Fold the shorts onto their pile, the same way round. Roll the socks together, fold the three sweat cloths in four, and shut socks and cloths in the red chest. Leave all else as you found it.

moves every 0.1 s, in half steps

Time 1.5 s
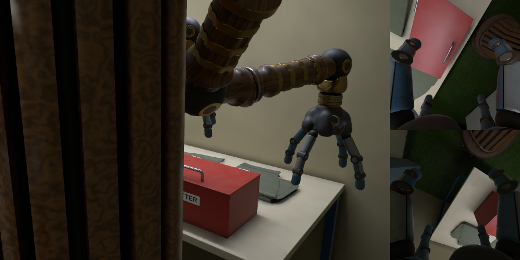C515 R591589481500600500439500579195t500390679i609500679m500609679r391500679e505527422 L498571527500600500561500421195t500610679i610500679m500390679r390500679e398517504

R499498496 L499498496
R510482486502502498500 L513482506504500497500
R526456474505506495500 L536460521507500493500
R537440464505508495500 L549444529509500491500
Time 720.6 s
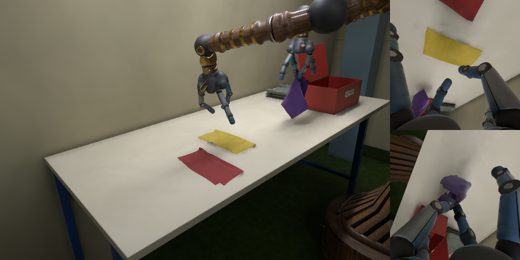C522 R629570606500600500450500587000t500489682i615500677m500507682r385500677e699509683 L521589540518594529408526472030t500525679i646500658m500475679r354500658e597499467

R551504471
R551502471500502500500
R548502470500502500500
R548504470499502498500
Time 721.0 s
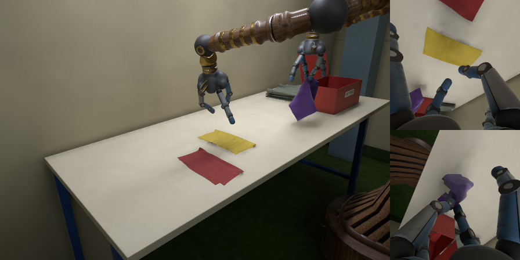C522 R639571599499600500452500588000t500489682i615500677m500507682r385500677e700512683 L521589541518594529408526472030t500525679i646500658m500475679r354500658e597499467

R545506473e500508494
R525514488
R501522504
R492526512
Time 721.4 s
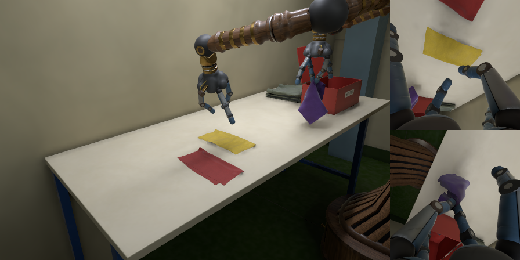C522 R644574596500600500452500588000t500489682i615500677m500507682r385500677e701514683 L521589540518594529408526472030t500525679i646500658m500475679r354500658e597499467

R491526514
R488520518
R484514519
R483512522
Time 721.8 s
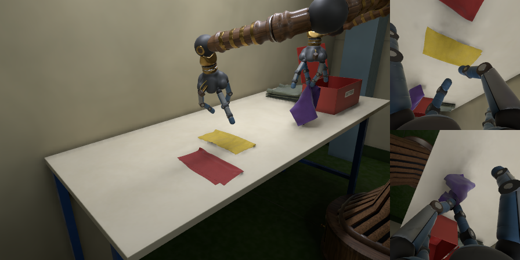C522 R641579600501600500452501588000t500489682i615500677m500507682r385500677e703516684 L521589541518594529408526472030t500525679i646500658m500475679r354500658e597499467

R481512523e499496503
R481512523e499494503
R481512523
R484512524
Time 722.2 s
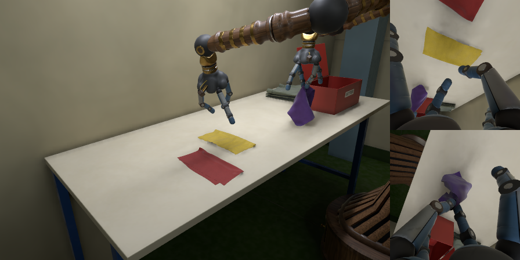C522 R636582605501600500452501588000t500489682i615500677m500507682r385500677e703516685 L521589541518594529408526472030t500525679i646500658m500475679r354500658e597499467

R484514524
R481520523498502501500
R481526523497502499500
R481530523497500499500
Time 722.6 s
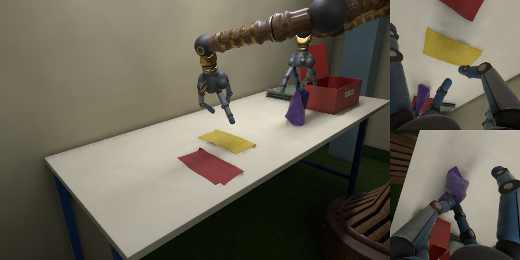C522 R631587610501600499453502588000t500489682i615500677m500507682r385500677e705518685 L521589541518594529408526472030t500525679i646500658m500475679r354500658e597499467

R481530523496500500500e501506497
R482530525496500500500
R480530525495500498500
R481530523495500498500
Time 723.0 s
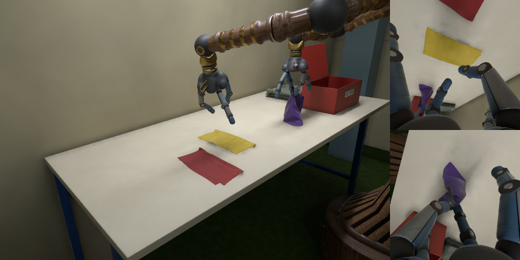C522 R626594616503600495453506588000t500489682i615500677m500507682r385500677e706520684 L521589541518594529408526472030t500525679i646500658m500475679r354500658e597499467

R481530523496500500500
R481530523496500500500
R482530525496500500500
R482530525496500500500
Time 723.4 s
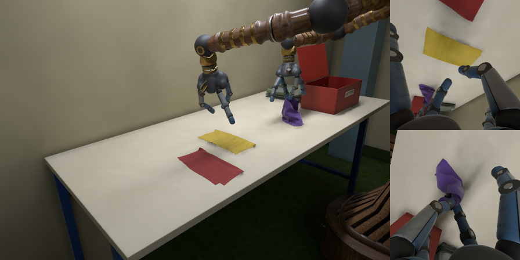C522 R621601621505599491453510588000t500489682i615500677m500507682r385500677e706523683 L521589541518594529408526472030t500525679i646500658m500475679r354500658e597499467

R481530523496500500500e489504489
R481530523496500500500
R482528525497500497500
R482526525495500498500
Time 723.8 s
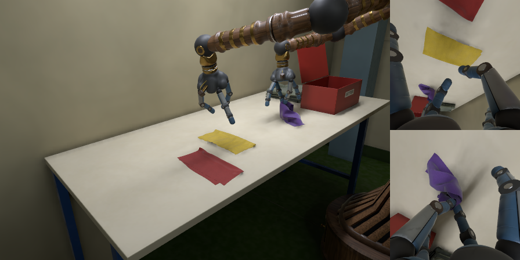C522 R617608626507599488453514587000t500489682i615500677m500507682r385500677e705524681 L521589541518594529408526472030t500525679i646500658m500475679r354500658e597499467

R480524525496500500500
R480524525495500498500
R479522523495500498500
R480524525495500498500
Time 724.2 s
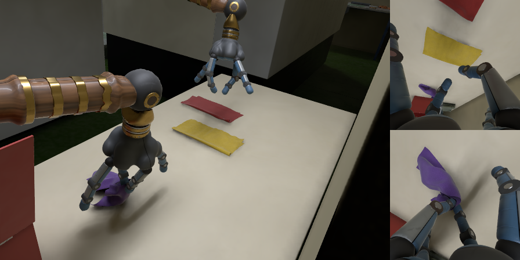C531 R470633396486598513568519429000t500489682i615500677m500507682r385500677e394545328 L533608507491594467582526551030t500525679i646500658m500475679r354500658e441518558

R526524481504500504500
R526524481504502502500
R526522483504502502500e516496534
R524516483504500502500e520492536
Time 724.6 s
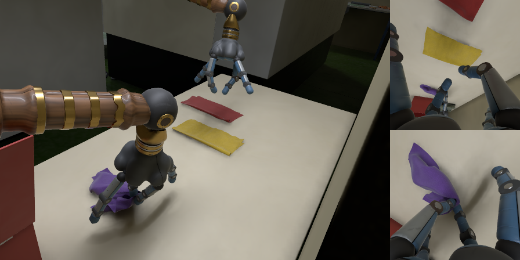C531 R476639392483597517567524429000t500489682i615500677m500507682r385500677e397546334 L533608507491594467582526551030t500525679i646500658m500475679r354500658e441518558

R524512483
R522510483502500500500
R522510483502500502500
R522510483
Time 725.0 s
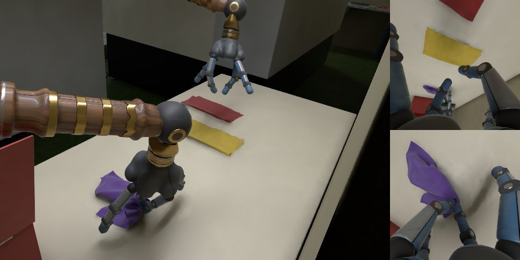C531 R482642388481596519566527430000t500489682i615500677m500507682r385500677e400544341 L533608507491594467582526551030t500525679i646500658m500475679r354500658e440518558

R520510486502500500500
R511504491
hold
hold
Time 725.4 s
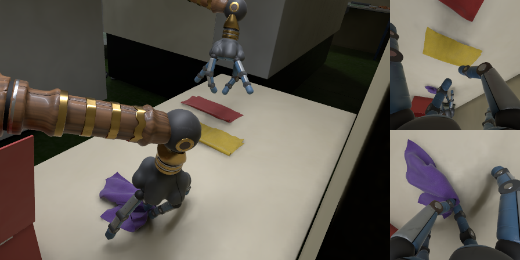C531 R485644387481596520566528431000t500489682i615500677m500507682r385500677e402544346 L533608507491594467582526551030t500525679i646500658m500475679r354500658e440518558

hold
hold
hold
hold
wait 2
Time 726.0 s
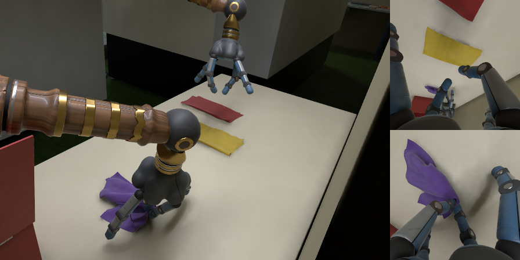C531 R485644387481596520566527430000t500489682i615500677m500507682r385500677e402544345 L533608507491594467582526551030t500525679i646500658m500475679r354500658e440518558

hold
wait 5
L467494476504500498500
L438490451508500497500e478486523
L429486442508500497500e484478520
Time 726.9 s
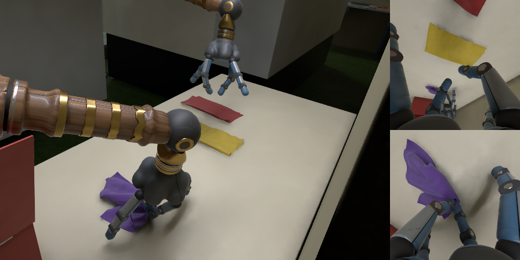C531 R485644387481596520566528431000t500489682i615500677m500507682r385500677e402544345 L527608502492595470582523552030t500525679i646500658m500475679r354500658e437517562

L431484442508500499500
L431488442508500499500
L431490442508502499500e495486507
L431490444508502499500e498482504
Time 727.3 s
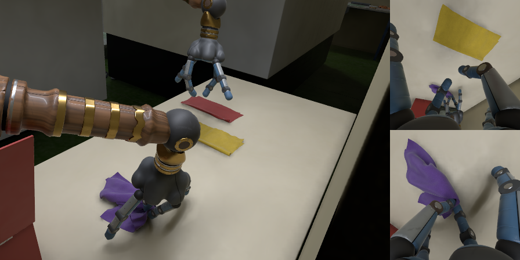C531 R485644387481596520566528431000t500489682i615500677m500507682r385500677e402544346 L512605490494597477583518553030t500525679i646500658m500475679r354500658e434512565

L431486444508500499500e502482502
L429488444508500499500e504488500
L431490444508502499500e513488492
L431496448508500499500
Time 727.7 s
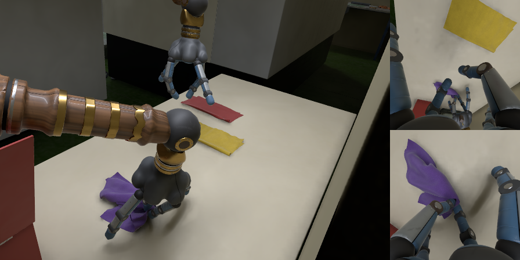C531 R485644387481596520566528431000t500489682i615500677m500507682r385500677e402544346 L497603478495599483583513554030t500525679i646500658m500475679r354500658e434508566

L432504452508496499500
L432506454508496499500
L432506454508496499500
L432508454508496499500e526504479
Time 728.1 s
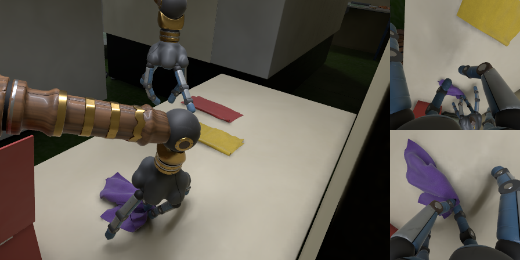C531 R485644387481596520566528430000t500489682i615500677m500507682r385500677e402544345 L483605467497599490581508558030t500525679i646500658m500475679r354500658e437508564

R496498498 L432508454508496499500e531506472
L432506454508496499500e533508470
L432506454508496499500
L432506454508496499500
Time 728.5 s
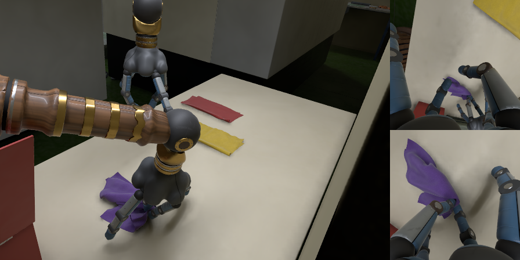C531 R485644386481596520566528431000t500489682i615500677m500507682r385500677e402544346 L469607457499600496579503561030t500525679i646500658m500475679r354500658e443509558

L437508457508496499500
L461504472506498499500
hold
hold
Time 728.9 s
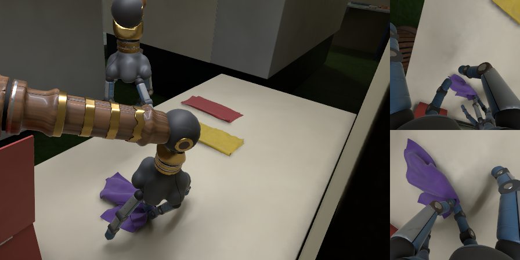C531 R485644386481596520566528431000t500489682i615500677m499507682r385500677e402544346 L460608451500600500578500563030t500525679i646500658m500475679r354500658e449512552

hold
hold
Rr501500500
Ri495500502r504500501
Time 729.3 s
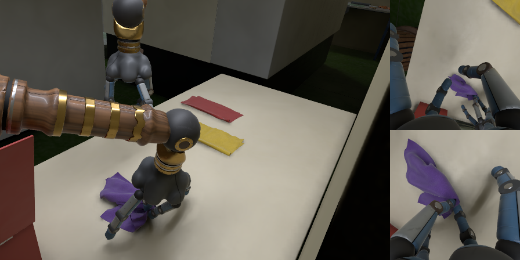C531 R485644387481596520566527431000t500489682i615500677m499507682r385500677e402544346 L460608452500600500578500563030t500525679i646500658m500475679r354500658e449512552

Ri487500505r513500505
Rr513500505
Ri487500504r513500504
Ri487500504r513500504
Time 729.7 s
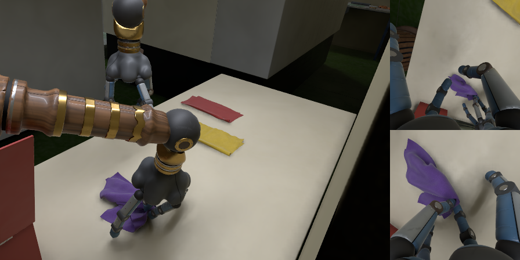C531 R485644387481596520566527430000t500489682i601500682m499507682r400500682e402544346 L460608452500600500578500563030t500525679i646500658m500475679r354500658e449512552

Ri487500503r513500503
Ri487500503r513500503
Ri487500502r513500502
Ri489500501r511500501
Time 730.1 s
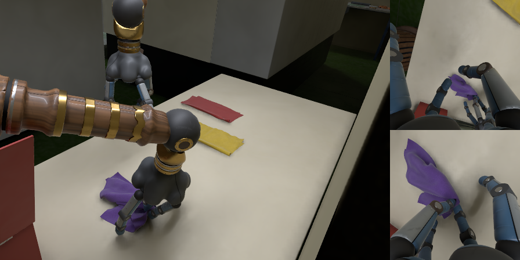C531 R485644387481596520566528431000t500489682i585500685m499507682r415500685e402544346 L460608452500600500578500563030t500525679i646500658m500475679r354500658e449512552

Ri492500501r508500501
Ri494500500r506500500
Ri494500500r505500500
R496496498
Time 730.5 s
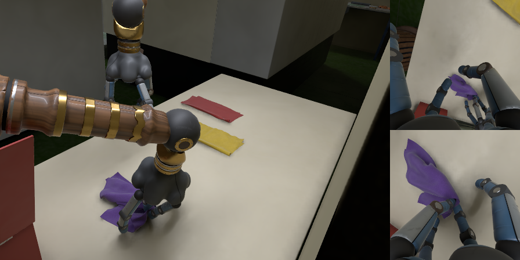C531 R485644387481596520566528431000t500488682i577500685m499507682r422500685e402544346 L460608452500600500578500563030t500525679i646500658m500475679r354500658e449512552

R500488496i496500499r504500499
R505478495i496500499r504500499
R507474495r504500499
R505474493i496500499r504500499
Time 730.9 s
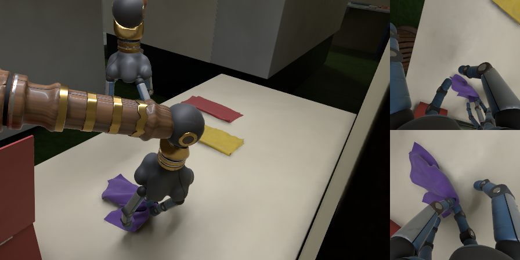C531 R487640386481596520566527431000t500488683i573500685m499506682r427500684e403542345 L460608452500600500578500563030t500525679i646500658m500475679r354500658e449512552

R505476493i496500499r504500499
R505478493i496500499r504500499
R502484496i496500499r504500499
R498492498i496500499r504500499
